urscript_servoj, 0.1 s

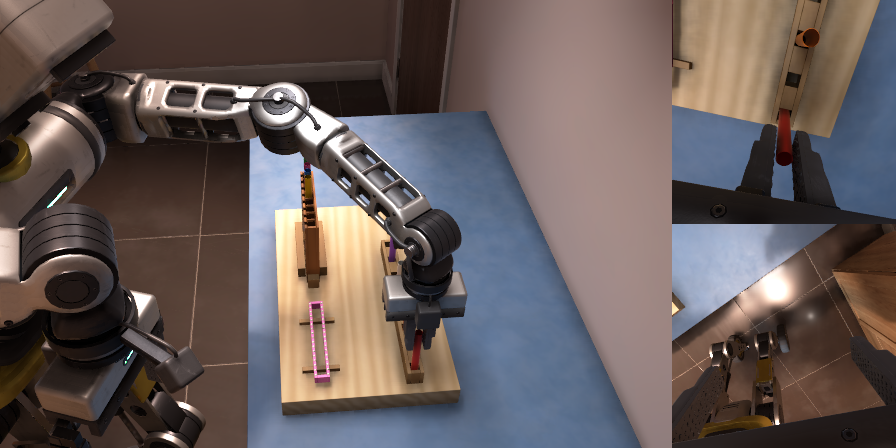R joints -16 135 37 102 -46 93 -146, 373 -279 1200, 0 0 -100, 0 -100 0, 110. L joints 94 9 -112 45 -72 78 -36, 592 109 930, 0 0 -100, 94 34 0, 15. Torso joints 423. Base. Camera 646 -572 1754, -19 72 -66, 97 26 0
servoj([-0.2834, 2.3495, 0.6405, 1.7721, -0.7976, 1.6165, -2.5543]) # right
rq_move(0) # right
servoj([1.6420, 0.1580, -1.9465, 0.7924, -1.2580, 1.3674, -0.6316]) # left
rq_move(220) # left
set_torso([0.423])
set_base([0.000, 0.000, 0.0000])

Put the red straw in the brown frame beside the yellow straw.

rq_move(230) # left
set_base([0.000, 0.000, 0.0004])
